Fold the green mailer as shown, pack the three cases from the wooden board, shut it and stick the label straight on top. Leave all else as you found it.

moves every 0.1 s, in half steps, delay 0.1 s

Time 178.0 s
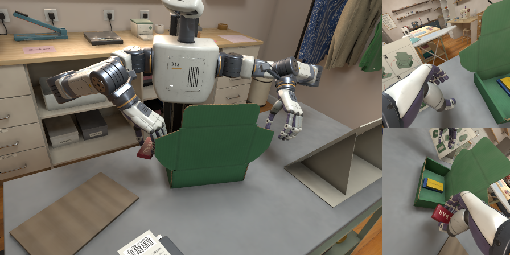C532 R481611401500600499599500488034t515522624i521572625m504572625r487572622l473568609e402596450 L578604422470592474463514592055t515488624i521418625m504418625r487418621l472415610e639587516

R555502527502468501500e540496479
R567500523500472500500e550492474
R581500521500476500500e557494475
R592500519500480500500e569496473
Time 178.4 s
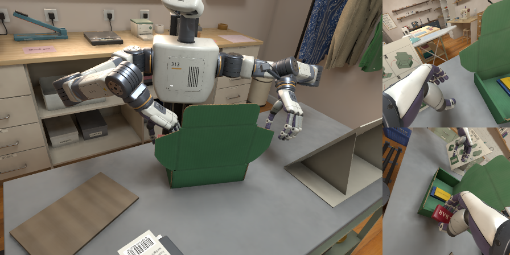C532 R490611406500600500600500507034t515522624i521572625m504572625r487572622l473568609e409596447 L578604422470592474463514592055t515488624i521418625m504418625r487418621l472415610e639587516

R603502517500482500500e579492473
R602508516500484500500
R593516515500488500500
R571536511500492500500
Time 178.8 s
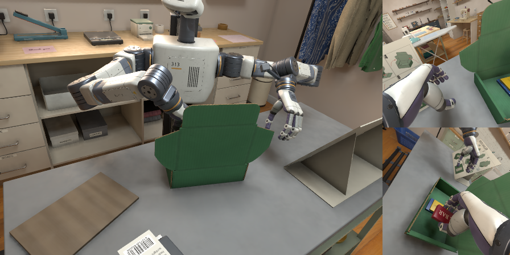C532 R512612409500600500598500521034t515522624i521572625m504572625r487572622l473568609e427595440 L578605422470592474463514592055t515488624i521418625m504418625r487418621l472415610e639587516

R544556507
R524564505498498499500
R510558503
R506542502
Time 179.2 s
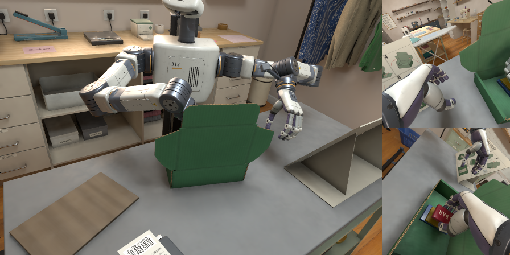C532 R521622411500600500597500524034t515522624i521572625m504572625r487572622l473568609e431601440 L578605422470592474463514592055t515488624i521418625m504418625r487418621l472415610e639587516

R503532500
R500522500t500512497i500494499m500496499r501498499
Rt499500500i500499500m500499500r500499500
Rt500498500i500502500m500502500r500502500l500502500
